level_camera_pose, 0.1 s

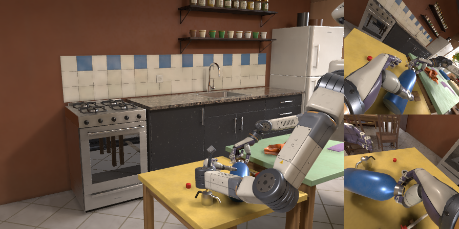R 330 536 1430, -12 89 -44, -97 0 25, 30, tips 15 23 124, 25 68 126, 7 68 125, -10 41 57, -21 40 52. L 218 475 1246, 82 21 54, 55 0 -84, 96, tips 15 12 123, 21 -105 124, 4 -106 125, -13 -107 121, -28 -104 102. Base. Camera 641, 0 20 98, 100 1 0
R582634607488589456403500525030t500500500i500500500m500500500r500500500l500500500 L555619562582521554555500416096t500500500i500500500m500500500r500500500l500500500 B500500500

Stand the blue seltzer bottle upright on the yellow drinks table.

R583633608488589456403500525016t503529491i498485496m499486495r499501499l500501499 Lr500501500
